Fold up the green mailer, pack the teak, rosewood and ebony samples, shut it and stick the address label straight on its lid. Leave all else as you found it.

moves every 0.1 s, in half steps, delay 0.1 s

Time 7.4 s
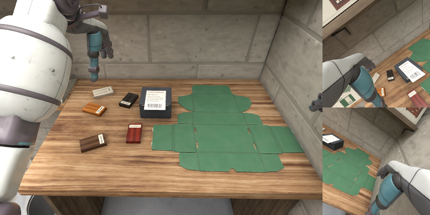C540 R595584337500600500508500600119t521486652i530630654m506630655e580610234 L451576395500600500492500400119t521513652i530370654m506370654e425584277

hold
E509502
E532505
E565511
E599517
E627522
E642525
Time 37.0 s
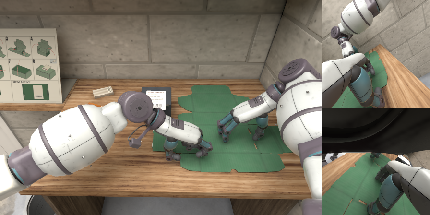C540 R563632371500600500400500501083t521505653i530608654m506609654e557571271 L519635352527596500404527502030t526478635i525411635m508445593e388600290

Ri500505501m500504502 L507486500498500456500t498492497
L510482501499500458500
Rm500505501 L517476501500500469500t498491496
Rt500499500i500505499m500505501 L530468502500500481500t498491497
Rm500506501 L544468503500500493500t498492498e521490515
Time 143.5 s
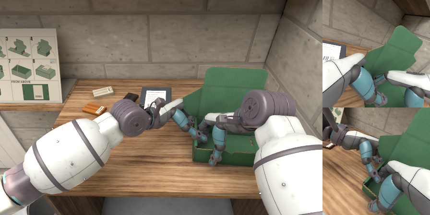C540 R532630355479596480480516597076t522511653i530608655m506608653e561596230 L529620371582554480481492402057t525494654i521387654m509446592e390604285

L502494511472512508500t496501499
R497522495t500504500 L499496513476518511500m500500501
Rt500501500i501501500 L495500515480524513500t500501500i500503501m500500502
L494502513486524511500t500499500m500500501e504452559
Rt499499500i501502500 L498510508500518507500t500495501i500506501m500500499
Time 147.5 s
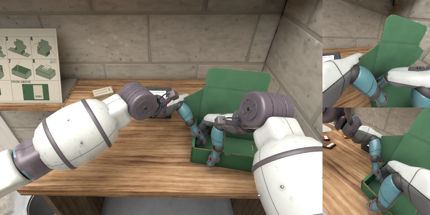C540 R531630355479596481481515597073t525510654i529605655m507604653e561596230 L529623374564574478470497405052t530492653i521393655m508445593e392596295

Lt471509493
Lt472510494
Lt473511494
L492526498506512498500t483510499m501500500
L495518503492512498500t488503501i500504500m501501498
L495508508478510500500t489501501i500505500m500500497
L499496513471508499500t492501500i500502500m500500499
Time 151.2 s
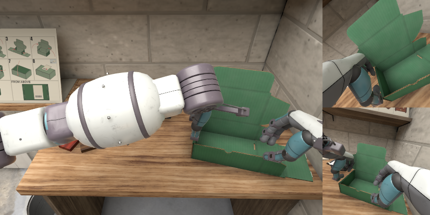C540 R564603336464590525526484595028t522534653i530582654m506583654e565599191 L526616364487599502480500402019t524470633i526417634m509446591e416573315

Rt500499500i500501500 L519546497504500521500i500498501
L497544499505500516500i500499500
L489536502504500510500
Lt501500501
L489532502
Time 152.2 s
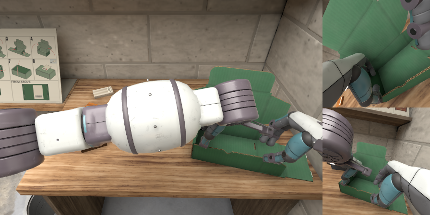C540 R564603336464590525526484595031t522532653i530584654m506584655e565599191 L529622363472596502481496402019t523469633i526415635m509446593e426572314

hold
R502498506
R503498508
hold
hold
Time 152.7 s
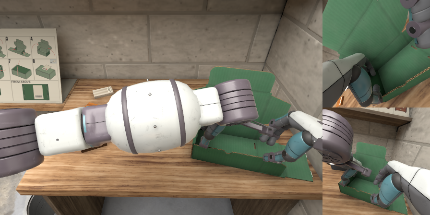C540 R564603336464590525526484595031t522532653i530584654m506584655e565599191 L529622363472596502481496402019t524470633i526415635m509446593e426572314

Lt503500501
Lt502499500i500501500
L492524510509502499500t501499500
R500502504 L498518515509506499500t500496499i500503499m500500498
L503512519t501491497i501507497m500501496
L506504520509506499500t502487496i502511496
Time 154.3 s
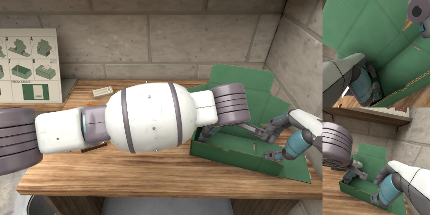C540 R564603337464590525526484595031t522532653i530584654m506584655e565599191 L530626369472596507475500403008t524462633i526422636m509446592e424572314

hold
hold
L486504504500502500500
L471502507
L455502507
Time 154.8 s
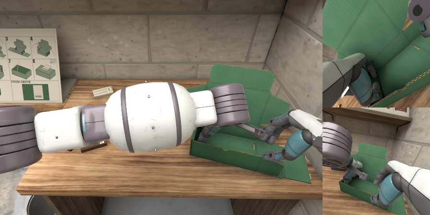C540 R564603337464590525526484595031t522532653i530584654m506584655e565599191 L528626369472596508475501403008t524462633i526422635m509445593e421571315

R494502499t500501500i500499500m500498500 L447502506
R474502500502500506500t500502500 L436504503498496501500
R452502500500498512500t500507499i500496499m500497499 L428502499498492501500e438508506
R438504499500496514500t500502500i500498500m500497500 L424502496500490500500e432508505
R436502500501496513500t500503500i500496500m500495500 L422502497500490500500e433508502
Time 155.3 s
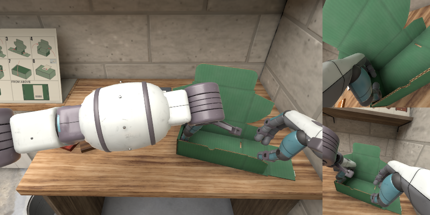C540 R558603336459588525526485595025t522536653i530581654m506582654e562601191 L512626370472596507478501403008t524462633i526422635m509445593e405574317

R436504500502496515500t500502500 L422504497498492501500
R438504499501498516500t500503500i500496500m500495500 L422502497498492501500
R438504499500498514500t500503500i500496500 L423502499498492501500
R438504499500496514500t500503500i500496500m500496500 L425502501
R438504499502496515500t500503500i500496500m500497500 L426502502e432496498
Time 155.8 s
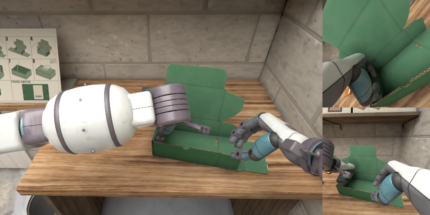C540 R540603336448582525525487596016t522539653i530576654m506575655e554606191 L492626369472596505485501401008t524462633i526422635m509445593e388577316

R438504499501496516500t500503500i500496500m500496500 L428502503498498501500e435494499
R435504499501496516500t499503500i500496500m500496500 L437502502e443494496
R442504499501498513500t499503500i500497500 L446502501m499500499e449498495
R464502499501498509500t500503500m500499500 L451502501e454496494
Rt500502499i500498499m500499499 L453502501
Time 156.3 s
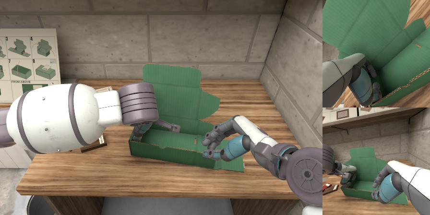C540 R524604336437574524524489596006t521544653i530570654m506570655e546610191 L475626370472596505485500401009t524462633i526422635m508445593e372575315

Rt501507498i500495498m500497498 L471502502
Rt500501500i500500501m500501500 Lm501500501
Rt500501500i500501500m500500501 L500502500
Rt500504499i500498499m500499500
Rt501509497i500493497m500496498
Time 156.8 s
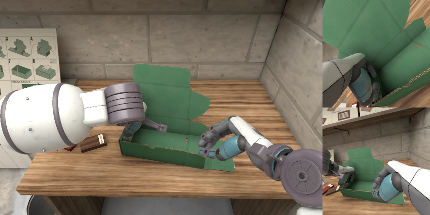C540 R524604336436573523523489597001t522548652i530568654m506569654e546610191 L471626370472596504485500401008t524462633i526422635m509446593e369575314

R498500501t501507498i500495499m500497499
R497500499t500504499i500497499
R498502497t499493502i500504501m500504501
Rt500495502m500504501
Rt500496502i500503501
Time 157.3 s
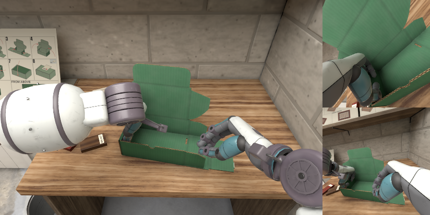C540 R523604336436573523523489597000t521549652i530568654m506568654e546610191 L470626370472596504485500401009t524462633i526422635m509445593e369575314

Lm499501500
hold
R502516506500502500500 L507502503500502496500
R506558520500508500500 L523506507495506482500m500500499
R507578526500510500500e461518499 L533508507494512473500t500502500i500497500
R504554517e471514499 L527508504492518477500
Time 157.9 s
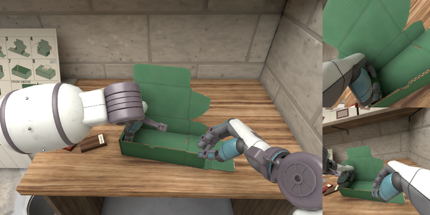C540 R524611338437573525526490596003t521546653i530570654m506570654e542612191 L474626371479598503483500402008t524462633i526422635m508446593e367576313

L517506501495522484500t500502500
L513506499494524487500t500505501i499496500
L514510496494526490500t500504500
L512510497494526490500t500507501i499494500
L511510498494526490500t500505500i499496500e477488501
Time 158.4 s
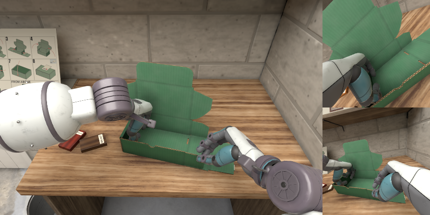C540 R524615340437573527528489595003t521546653i530570654m506570654e541613191 L478628371491600501465498406014t524466634i526417635m508446593e363576312

L508510497494526490500t500508501i499493500e477486501
L510510496494526490500t500506499e479488501
L511512495492526488500t500509499i499492499
L512512497494524490500
L511512498492524491500t499512502i498491501
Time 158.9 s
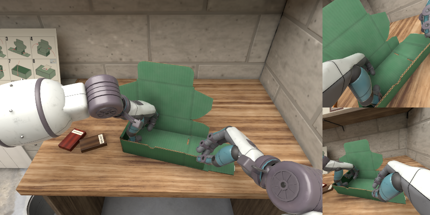C540 R524615339438573527528489595003t521546653i530570654m506570654e541613190 L482631370500600496442497418023t524472632i525410635m508446593e357572312

R501500502 L511514498492526491500t499511501i498491502
L508516497492526491500t498513506i497489506
L506518498495520492500t497511505
L504524500497512495500t499508504i498495504
L503532498t499503502i499499502
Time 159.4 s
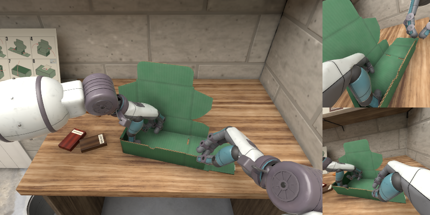C540 R525615340438573527528489595003t521546653i530570654m506570654e541613191 L485634369505599491427498432043t521485638i522398641m508446593e356571313

L502536499t500501502i500502501
L501540497t502496501i500503501
L498540497t502494500i500503501
Lt503493500i500505501
Lt502494500i500506501
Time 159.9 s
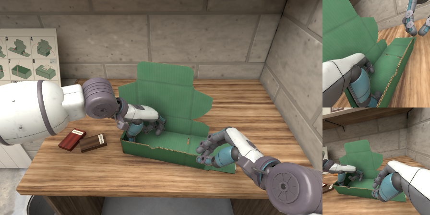C540 R524615339438573527528489595003t521546653i530570654m506570654e541612190 L485636369507599492426500433040t522483639i522398641m508446593e356572312

Lt501496501i500507501
Li501507501
Li501508501
R505496508 Li501509501
R506496510 Li501509501
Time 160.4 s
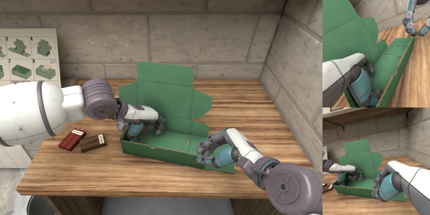C540 R524615339438573527528489595003t521546653i530570654m506570654e541612190 L486636369508599493426501433034t523478638i523401641m508446593e356572312

R506496510 Lt501500502i501509501
L497538495i501509501
Lt500501503
hold
R502502506
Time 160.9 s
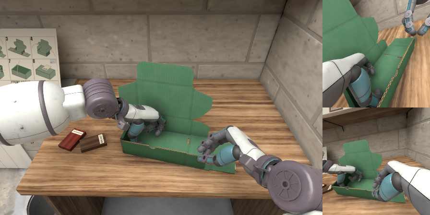C540 R525615340438573527528489595003t521546653i530570654m506570654e541612191 L486636369507599492426500433033t523479639i523405641m508446593e357572312

R499524506500504500500
R495548508500508500500
R504550521500508500500
R515532542 Lt500501502
R517514560500502500500 Li500504500
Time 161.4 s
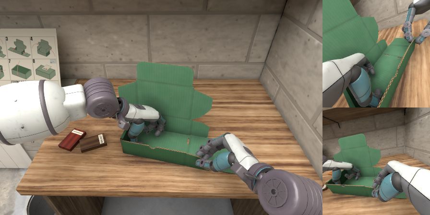C540 R526623344439573529532489594004t522546654i530570654m506570654e538614192 L486636369507599491426500433032t523479639i523406641m508446593e357572312

R505508568
R484504567 L494540494497500502500i500503501
R465502560t499503499 Lt501502502
R449502542t500504499 Li500502501
R437504521 Li500501501
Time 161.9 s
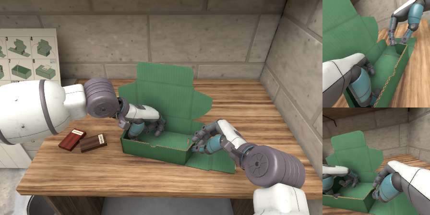C540 R521624358439573529532490594007t518544654i530572655m506570654e535614206 L486636369507599491426499433032t523479638i524407640m508446593e357572312

R433502495t504505499i499497500e449518490 Lt500502502
R443500477i500499500 L494538494i500500502
R482508495494494509500 Li499500502
R532516527487486520500t503497500 Lt499502502i499499502
R571514538490486521500t501496501 Lt499502502i499499502
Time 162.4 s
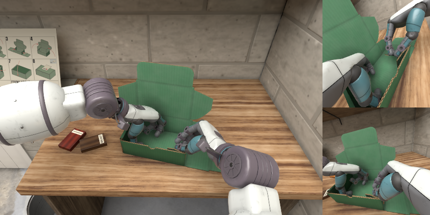C540 R512624357433571523528495596000t523550652i530569654m506570654e532615208 L486636369508599491426500433032t523478638i523406640m508446593e357572312

R588510522492490514500t500497501 Li499499502
R589506505t499498501 Li499497502
R587500499t499499500 Lt499501501
R584502508 Li499496502
R582504524t499500500 Lt499501501
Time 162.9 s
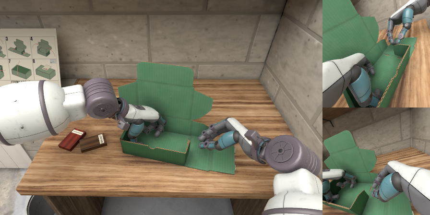C540 R534625359428567518524500597003t522546653i530569654m506570654e546609213 L486636369508599491426500433032t522479638i524406640m508446593e357572312

R568504544 Li499496502
R556504559 Li499495503
R533504571
R511506576
R474506559 Li498494503
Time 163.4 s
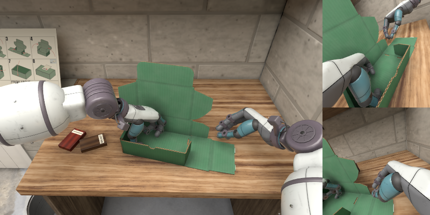C540 R546625374427566518523500597003t522546653i530569654m506570654e550603229 L486636369508599491426500433032t522479638i524406640m508446593e357572312

R441506530 Lt499501501
R438506488 Li498493504
R457506454e477530446
R463504438t500499500 Lt498500501i498492504
R451506441
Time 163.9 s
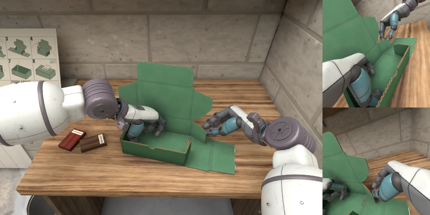C540 R535625371428567518524500597002t521548653i530569654m506570654e545606227 L486636369508599492426500433032t522479638i523406640m508446593e357572312

R444506460509508499500 Lt497500501
R439508479517520496500t500497501 Li498491504
R441510500523528495500
R447508517526530496500t500499500e411534457 Lt497500501
R455510533526528496500e434520475 Lt496501501i498491504
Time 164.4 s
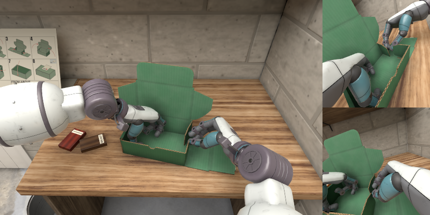C540 R519626365436565541541484590004t521545653i530569654m506570654e527617208 L486636369509599492426501432032t522478638i523405640m508446593e356573312

R461510546523526495500t501501500e453512490 Li498490504
R474508538517518496500e469506500
R487508520i499502501e484504501 Lt496501500
R496508509502502499500m500502501e494502502
Rm500503502e500500504 Lt497502500
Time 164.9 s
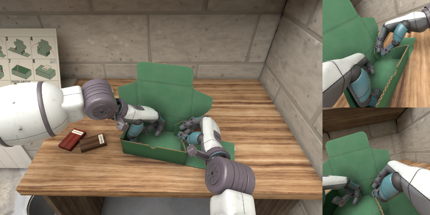C540 R514626371444561556551472581002t522547653i529570655m506568653e520618206 L486636369509599492426501432032t519478637i523404640m508446593e356573311

Ri500501500
R501504509m500504502 Lt499502501i498490504
R510482489e525496487 Lt500502501
R523452466i501500500e538494466
R550440459m500501500e553490464
R570446465m500499499 Lt501502501
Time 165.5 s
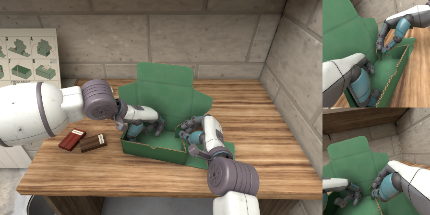C540 R517619366444561556551472581004t522547653i530570655m506571655e526617201 L486636369509599492426501433032t519478637i523404640m508446593e356573311

R591462475
R601476480
R606490480m500499500
R605498478 Lt502502501
R572502487
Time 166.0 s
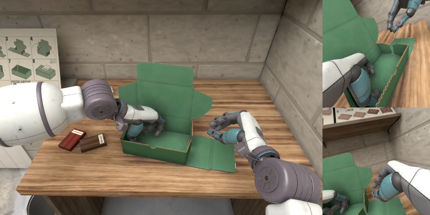C540 R541611358444561556551472581003t522546653i530570655m506570655e548610194 L486636369509599492426502433032t519478637i523404640m508446593e356573312

R532504498 Li498489504
R505504504
Lt503502500
hold
hold
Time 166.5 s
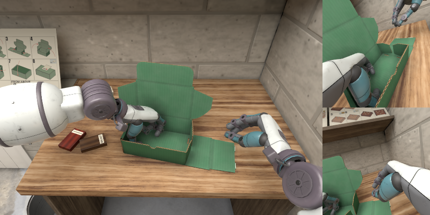C540 R547611357444561556551472581003t522546653i530570655m506570655e551608193 L486636369509599492426502433033t520478637i523404640m508446593e356573312

R500506504 Lt501501500
R500510504 Lt501500500
R499512503
hold
Lt500499500
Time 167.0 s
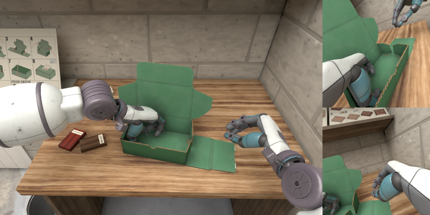C540 R547611356444561556551472581003t522546653i530570655m506570655e550608193 L486636369510599493426502433034t522479637i523404640m508446593e356573311

Li498489504
hold
Rt500499500i500501500
Rt499489502i499514503m500494494
Rt499469504i496535504m501483475 Li498488504
Rt499454501i495549500m502482454 Lt499500500
Rt501454496i494543494m502493450
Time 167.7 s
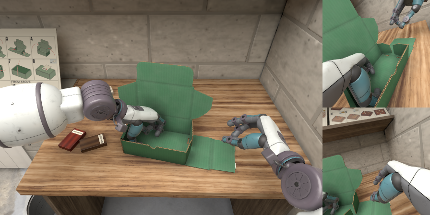C540 R547611356444561556551472581041t521517657i527605659m507552626e550608193 L486636369510599493426502433033t522478637i523404640m508446593e355573311

Rt501469495i495525494m501501469
hold
Rm500502496
hold
Rm500501498e486506504
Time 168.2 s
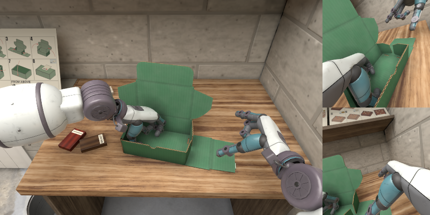C540 R547611356444561556551472581085t522487652i522630653m508554594e550608193 L486636369510599493426502433033t522478637i523404640m508446593e355573311

Re462518510
Re441528516 Lt499500500
Re433530521 Lt501501502
R503506505e430528524 Lt501502502
Re430524528
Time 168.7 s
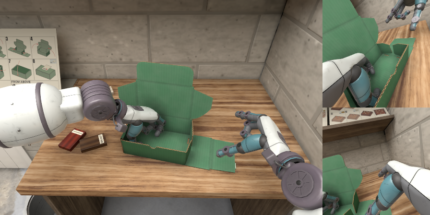C540 R547611356444561556551472581085t522487652i522630653m508555593e537614197 L485636369510599493426502433032t522478637i523404640m508446593e356573311

Re428522529
Re429520531 Lt501503502
Re429518533 Lt501503503
R502506503e430514535 Lt502504503
Re429510538
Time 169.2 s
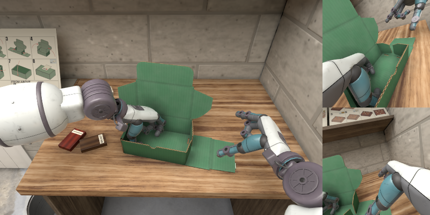C540 R547612356444561556551472581085t522487652i522630653m508555593e518619205 L485636369509599492426501433032t522477638i523404641m508446593e356572312

Re445506533
Li497489504
Lt502505501
hold
hold
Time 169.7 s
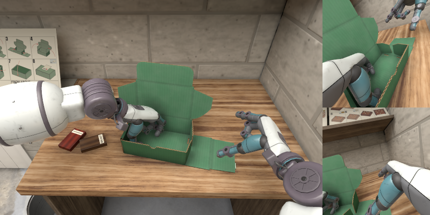C540 R547611356444561556551472581085t522487652i522630653m508555593e512620210 L486636369509599492426501433033t522478638i523404641m508446593e356572312

Lt502504501
R502506506499498498500t500502501i500497501 Li497488504
R502510506502488492500e551494484
R503514505503478486500t500504501i500498500e593486474
R509518504504472483500i500497501e595480482 Lt500503501
R508516505504470483500t500509502i500494502m500500499
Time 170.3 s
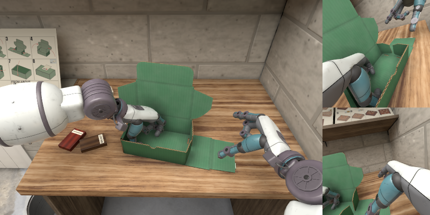C540 R547613356443564551540468586081t522489653i522627654m508555593e525617206 L486636369509599492426501433033t523479638i523404641m508446593e356572312

R506516506504470483500t500502500i500495501m501500500
R503516505504470483500t500503500i500495500m501500500 Lt500503500
R505516504505470485500i499498499m500500501
R505516504502472485500i499501498m499500500 Lt499502500i497487503
R505516504502472485500 Lt499501500
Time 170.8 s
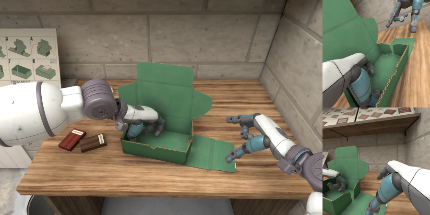C540 R548617356442572538510460591069t522496655i522615657m509554593e539612209 L486636369509599492426502433034t523480637i523404641m508446593e356573311

R504514507504470483500t499501499i500500498 Lt499500500
R504518507504470483500t499503499i500499499 Lt499500500
R504516507504470483500t500504500i500495500
R503516505504472483500t500505500i500495500 Lt499500499
R503516505503472482500t500506500i500494500
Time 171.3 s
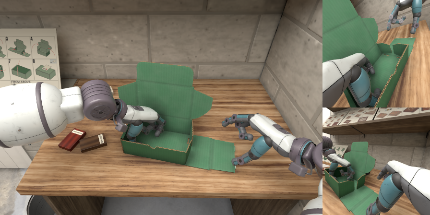C540 R548620355445579526480457588065t521499653i521614654m508555593e549607216 L485636369510599492426502433034t522479637i523403640m508446593e356573311

R503518505501470483500 Lt499499499i497488504
R502516503502470485500t500505500i500495500 Lt501501502
R502518503504472483500t500505500i500496500
R502518503503472482500t500505500i500495500 Lt501500502
R500518504503470482500t500505500i500496499
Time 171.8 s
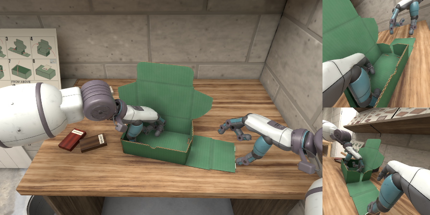C540 R549624355453587516452459578053t521507653i521606654m508555593e556601224 L485636369510599492426502433033t522478637i523404640m508446593e356573311

R503516505504470483500t500504499i500495495 Lt501501502
R503518505502472485500t500505496i500496494 Lt502502503i498489505
R502516503501472483500t501505493i501497492
R500516504503472482500t501504493i501498494 Lt502503503
R500518504503470482500i501497493
